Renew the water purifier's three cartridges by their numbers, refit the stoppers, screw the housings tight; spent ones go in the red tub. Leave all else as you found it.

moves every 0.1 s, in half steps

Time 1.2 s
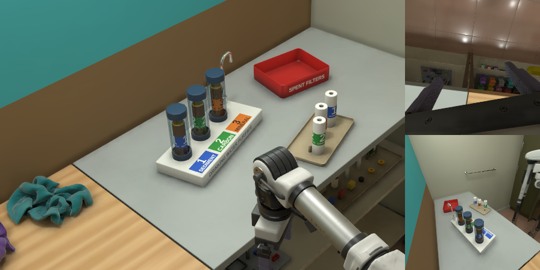C536 R518728459501600500456500410110e573686390

hold
R500494500
R500480500e500482500
R500464500e500464500
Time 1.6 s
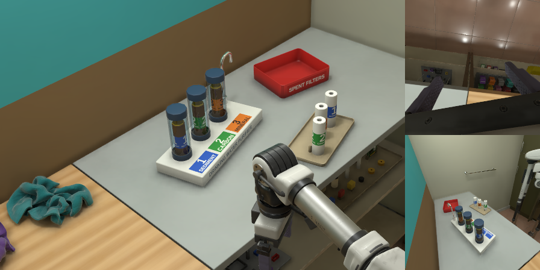C536 R518724459501600500456500410110e573685390

R500456500e500454500
R500460500e500458500
R500470500e500466500
R500484500
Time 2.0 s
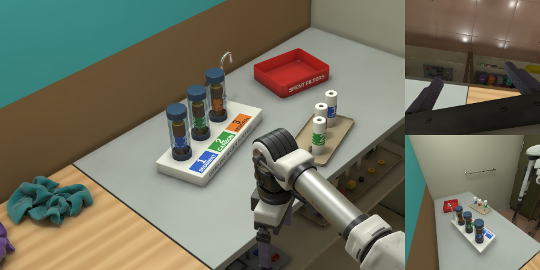C536 R518717459501600500456500410110e573676390

hold
hold
hold
hold
R500500500 B501498499
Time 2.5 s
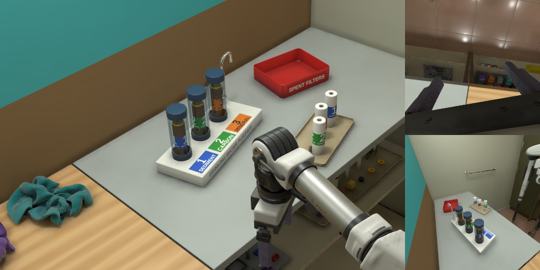C536 R518717459501600500456500410110e573676390

B506494494
B513488488
B520480481
B525474475
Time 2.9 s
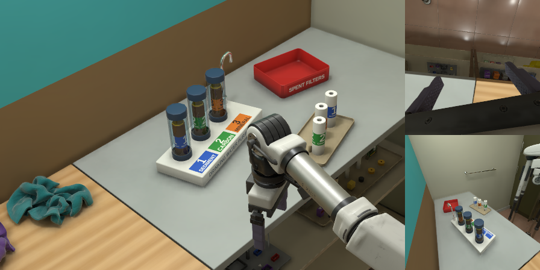C536 R516717473501600500453500412110e569676399

B530468470
B534464466
B537460463
B539458461
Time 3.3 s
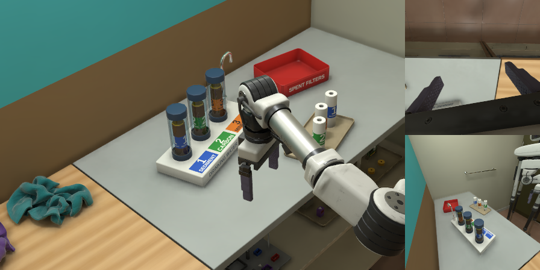C536 R515717510501600500444500417110e560676429

B540457460
B540457460
B539458461
B537461463
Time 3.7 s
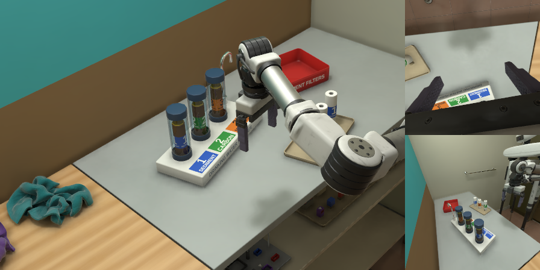C536 R518717552501600499435500424110e554676467

B534465466
B529469471
B524474476
B519481482
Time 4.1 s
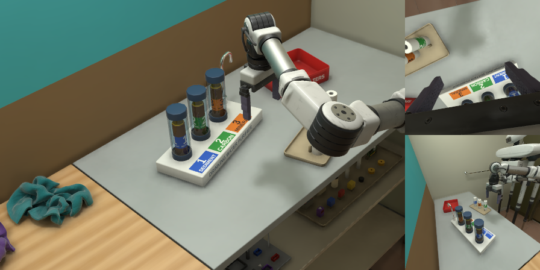C536 R523717582501600499429500430110e551676495

B513488488
B506494494
hold
hold
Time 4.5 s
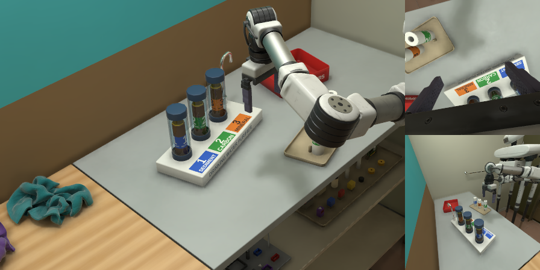C536 R525717587501600499427500431110e551676503

hold
hold
hold
hold
hold
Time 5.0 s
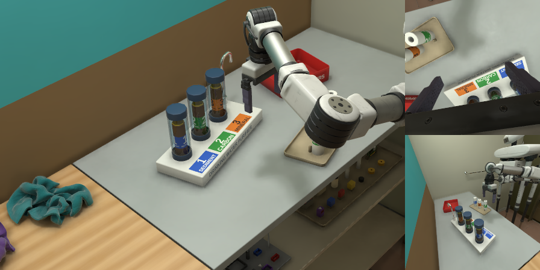C536 R525717587501600499427500431110e551676503

R485498501500498500468
R468496503501494502500
R442492505501490502500
R418488506500488500500
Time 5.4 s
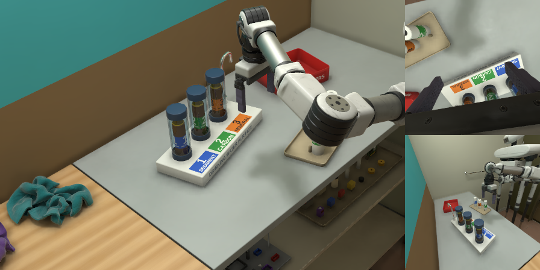C536 R518716588500600500430500428109e550675505

R403486507500484500500
R398486507500484500500
R397486505501484502500
R397486505501482502500
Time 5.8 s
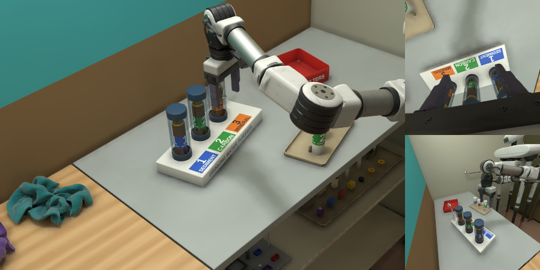C536 R497713589501600500439501421078e544674515

R396486508499482503500
R396486508499484503500
R401486508501484502500
R406488505501484502500
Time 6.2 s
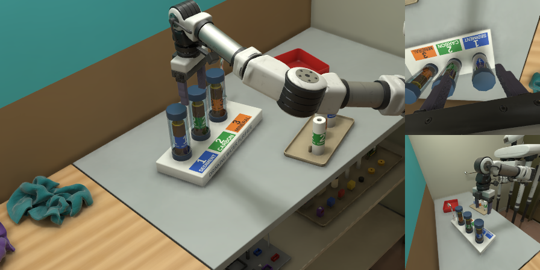C536 R476710591501600500449501414078e539673531

R428490505499488503500
R454494503498494501500
R479496502
hold
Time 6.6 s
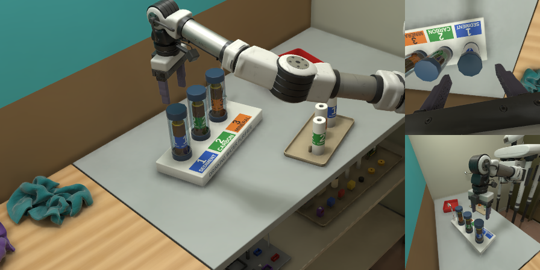C536 R465709592501600500454500411078e536673543

hold
hold
R499514503501500502500
R498534505
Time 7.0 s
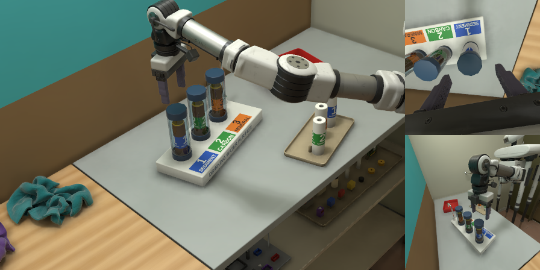C536 R465709592500600500454500411078e536673542

R498562510
R498582514500502500500
R498590510500504500500
R499586503500504500500
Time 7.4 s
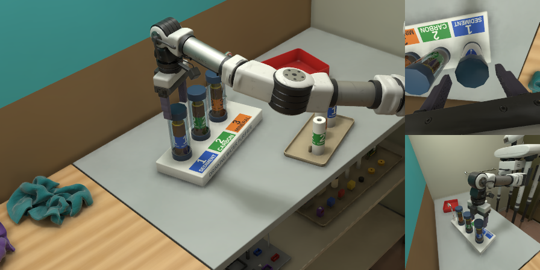C536 R464725594500600500453500412078e535681540

R500568500
R500544500
R500522500
hold
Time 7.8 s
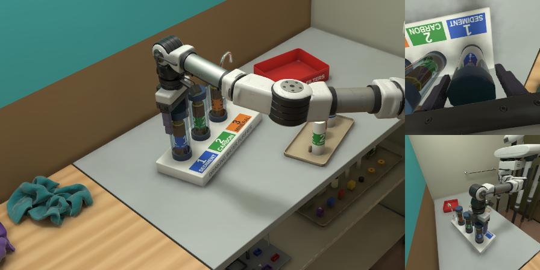C536 R464735594500600500452500412078e534686538

hold
hold
R502500499
R504500498
hold
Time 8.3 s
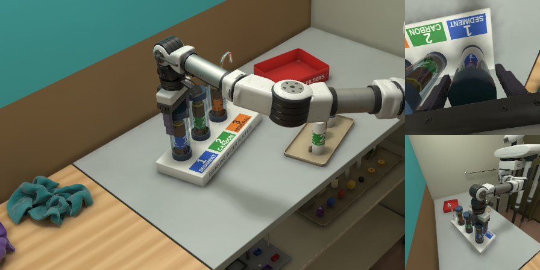C536 R465736594500600500452500412078e535686537

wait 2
R500500500500500500460
R500500500500500500460
R500500500500500500460
hold
R500500500500500500460
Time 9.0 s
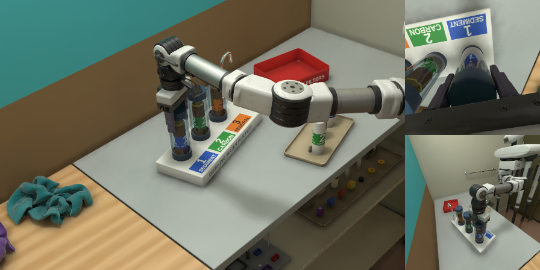C536 R465736594500600500452500412061e535686537

R500500500500500500460
R500500500500500500490
R500500500500500500490
R500500500500498500490
R500500500500490500500
R500500500500488500500
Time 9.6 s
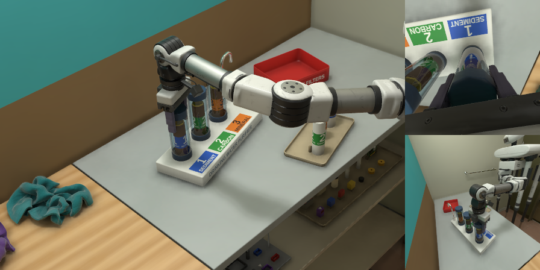C536 R465736594500600500455500411058e535686537

hold
R500500500500496500500
hold
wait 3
R500500500500476500500
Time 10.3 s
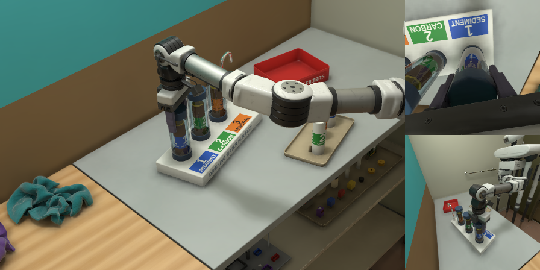C536 R465736594500600500456500410058e535686537

R500500500500450500500
R500500500500422500500
R500500500502402499500
R500500500502392499500
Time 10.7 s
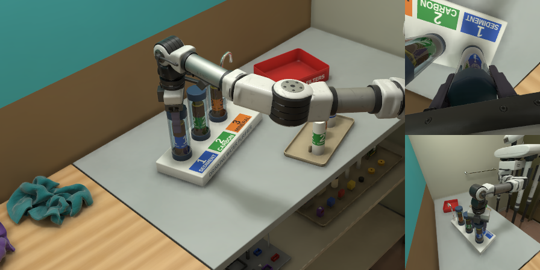C536 R465736594500600500505500400058e535685537

R500500500502390499500
R500498500502390499500
R500498500502390499500
R500498500504392498500
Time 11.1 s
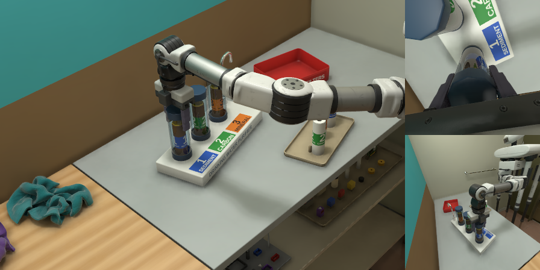C536 R465735594500600499575499434058e535684538

R500498500504392500500
R500498500503392501500
R500498500503390501500
R500498500503390501500
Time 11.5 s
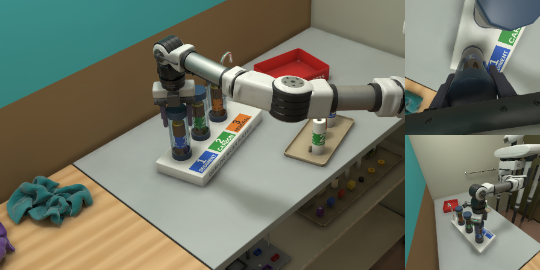C536 R465735594500600499600500497058e535683538

R500498500503392501500
R500498500503392501500
R500498500503392501500
R500498500503390501500
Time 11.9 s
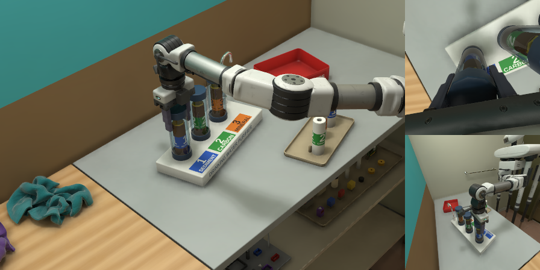C536 R465735594500600499572500569058e535682538

R500498500503390501500
R500498500503392501500
R500498500503392501500
R500498500503392501500
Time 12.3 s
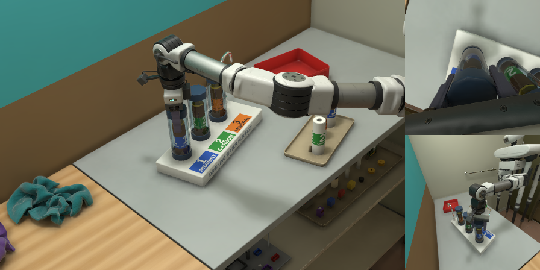C536 R465735594500600499501501600058e535680538

R500498500503392501500
R499498503503390501500
R499498503503390501500
R499498503503392501500
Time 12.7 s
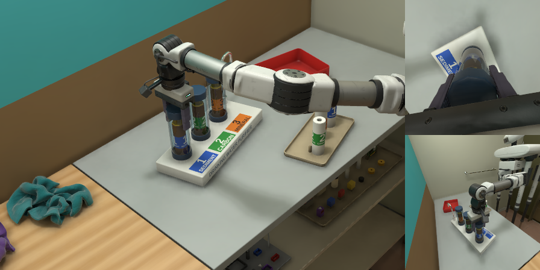C536 R465735594501600499423501564058e536678539

R498498501503392501500
R498498501503392501500
R499498503503390501500
R499498503501390502500
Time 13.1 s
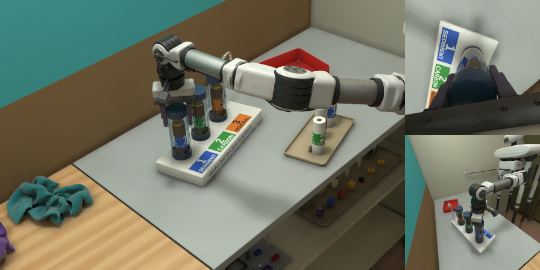C536 R465735594501600499401501490058e536677539

R499498503501398502500
R498498501501436502500
R498498501501476502500
hold
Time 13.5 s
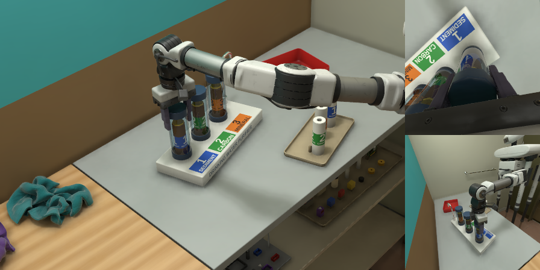C536 R465735594501600499417500444058e536675539

hold
R499500503501500502512
hold
R498500501501502502500
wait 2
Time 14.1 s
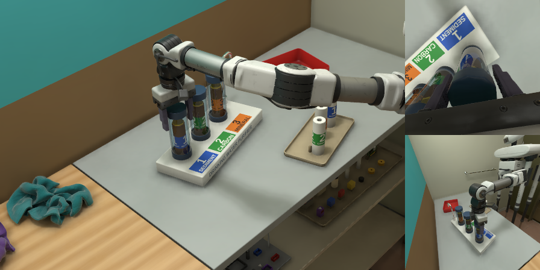C536 R465735594500600500417500444070e536675539

R500500500
R500500500500508500500
R500500500500544500500
R500500500500582500500
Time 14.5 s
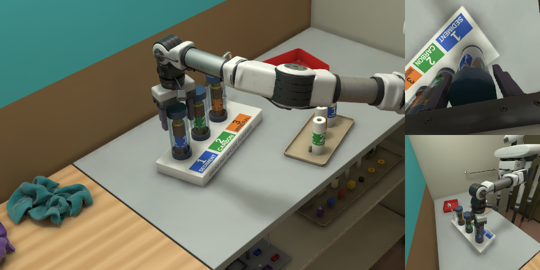C536 R465735594500600500410500455070e536675539

R502500499499602503500
R500500500499606503500
R500500500500606500500
R500500500500606500500
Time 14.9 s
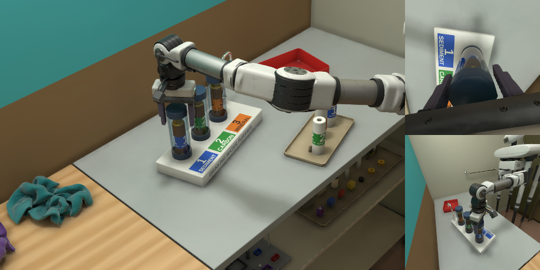C536 R465735594500600500404500529070e536677538

R500500500498608501500
R499500498498608501500
R500500500498606501500
R500502500500606500500
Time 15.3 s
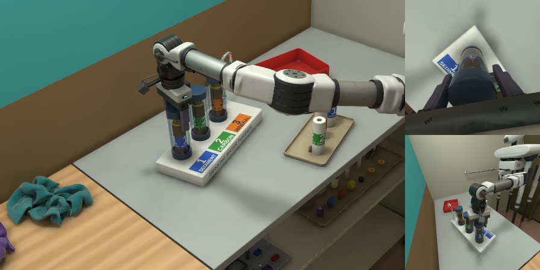C536 R465735594500600500444500583070e536679538

R500502500500606500500
R499500498500606500500
R500500500499608503500
R500500500499608503500
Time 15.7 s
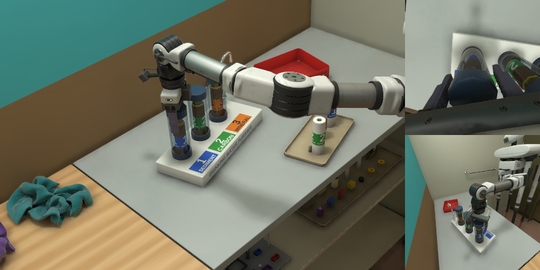C536 R465735594500600500518500598070e535680538

R500500500500606500500
R500500500500606500500
R500502500498606501500
R500500500498606501500
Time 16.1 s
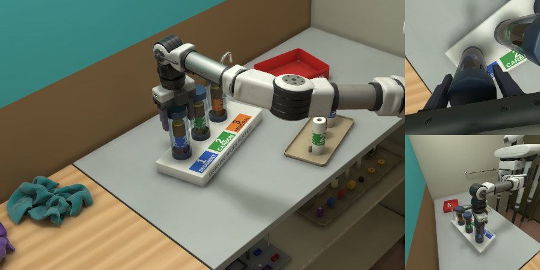C536 R465735594500600500582500557070e535682537

R500500500500608500500
R500500500500608500500
R499500498498606501500
R500500500498606501500
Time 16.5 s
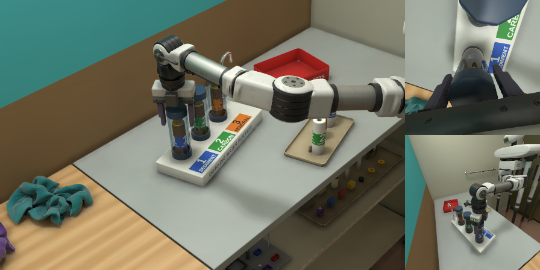C536 R465735594500600500596500473070e535683537

R500500500500606500500
R500500500500606500500
R500500500498608501500
R500500500498608501500
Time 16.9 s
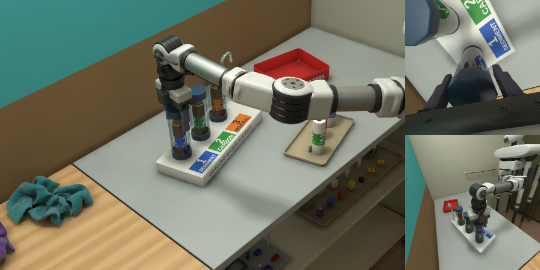C536 R465735594500600500550500413070e535684537

R500500500500606500500
R500502500500606500500
R500502500498606501500
R500500500498600501500
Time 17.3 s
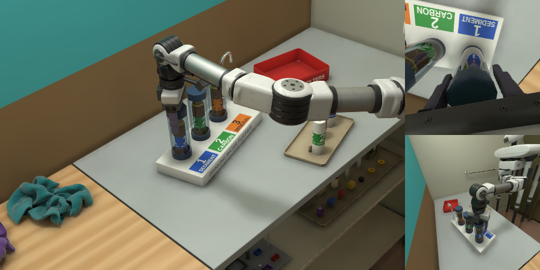C536 R465735594500600500475500403070e535685537

R500498500500564500500
R500500500500524500500
R500500500500504500500
hold
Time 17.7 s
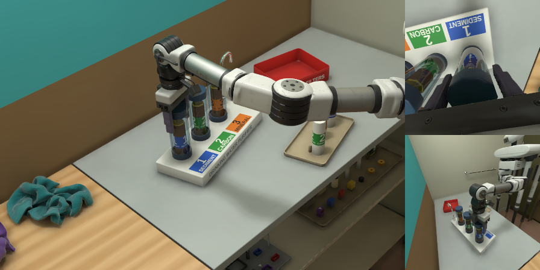C536 R465735594500600500448500415070e535685537

hold
R500500500500500500460
R500500500500500500460
R500500500500500500460
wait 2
R500500500500500500460
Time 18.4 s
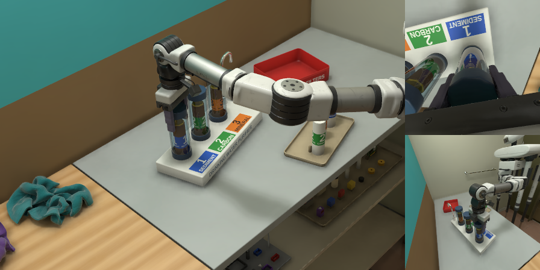C536 R465735594500600500448500415057e535685538

R500500500500492500490
R500500500500456500490
R500500500500418500490
R500498500502398499500
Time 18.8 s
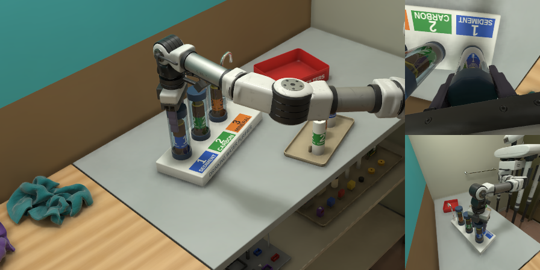C536 R465735594500600500476500403057e535685538

R500498500502394499500
R500498500502392499500
R500498500502392499500
R500498500502394499500
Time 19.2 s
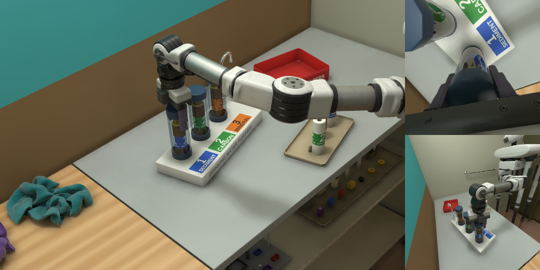C536 R465735594500600499559499419057e535683538

R501498502502394499500
R501496502503392501500
R501496502503392501500
R501496502503394501500
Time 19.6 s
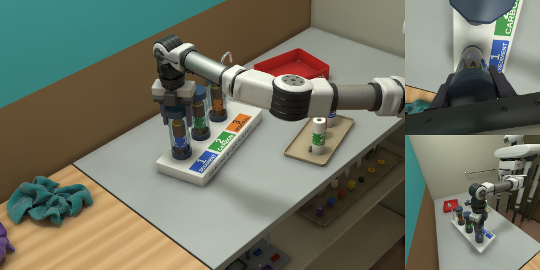C536 R465735594500600499599500484057e535682538

R498496501503394501500e501502497
R498496501503394501500
R499496503503394501500
R499496503503392501500
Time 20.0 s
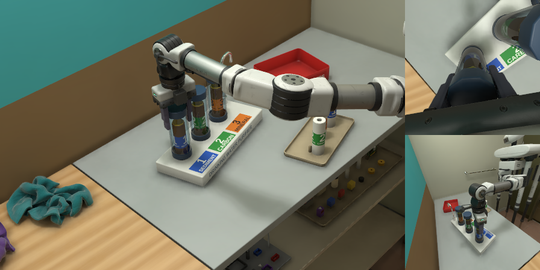C536 R465735594501600499582500558057e535682538

R499494503504392503500
R498494501504394503500
R498494501503394501500
R498494501503392501500
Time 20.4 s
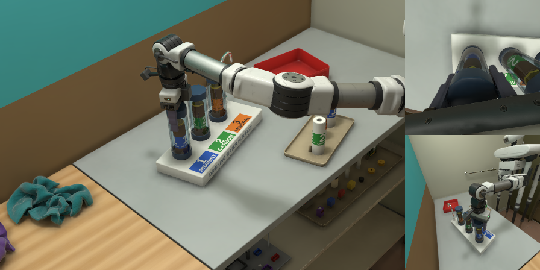C536 R465734594501600499517501599057e535681538

R498494501503392501500
R498494501503394501500
R498494501503394501500
R498492501501394502500
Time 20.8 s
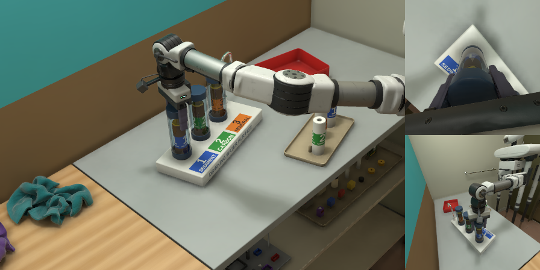C536 R465734594501600499443501582057e535679538

R498492501501392502500
R498492501501392502500
R498492501501394502500
R498492501501394502500
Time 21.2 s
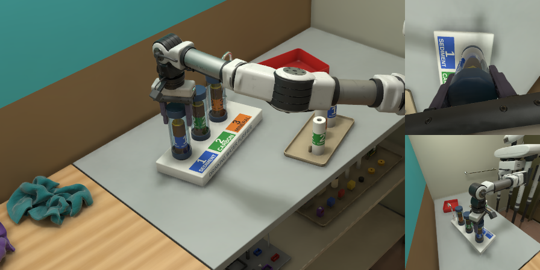C536 R465734594501600499402501519057e536677539

R498492501501394502500
R498492501501392502500
R500492500501400502500
R500492500501436502500
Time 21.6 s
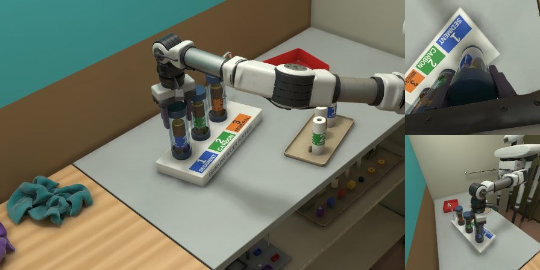C536 R465734594501600500414500449057e536675539

hold
R500492500501496502500
hold
R502498499500500500500
hold
hold
hold
R500500500
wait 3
R500500500500500500512
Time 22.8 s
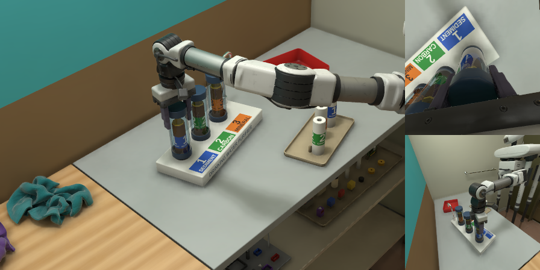C536 R465734594501600500417500445057e536675539

hold
hold
hold
hold
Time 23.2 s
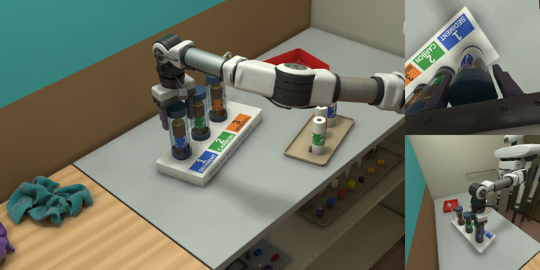C536 R465734594501600500417500445069e536675539

R500498500501528502500
R500494500501574502500
R500494500501604502500
R500498500498612501500
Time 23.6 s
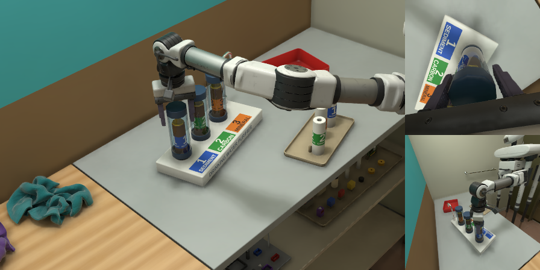C536 R465733594500600500401500486069e536676538

R500500500498614501500
R500500500498614501500
R499502498498614501500
R500502500500614500500
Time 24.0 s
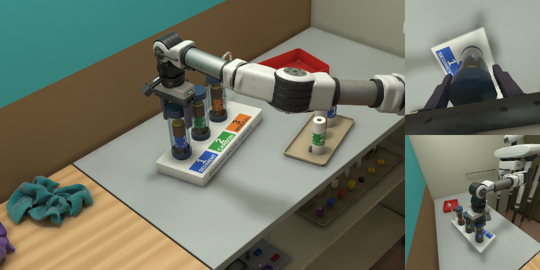C536 R465733594500600500430500571069e536678538

R500500500500614500500
R500500500500614500500
R500500500500614500500
R500502500499614503500
